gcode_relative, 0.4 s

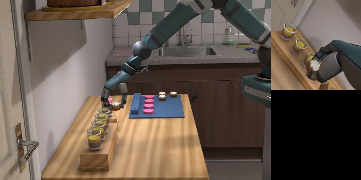R 695 -153 178, 0 0 -100, 97 -25 0, 31, tips 16 24 124, 21 69 125, 4 70 125. Base. Camera 1238 1236 643, -40 -88 -26, -91 42 -3

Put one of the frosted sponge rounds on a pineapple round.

G91 G1 X72.2 Y62.3 Z0.2 A-0.1 B-0.1 C6.2 S15.1
M100 (index) -0.4 -1.0 -0.4
M100 (middle) 0.0 -1.0 -0.8
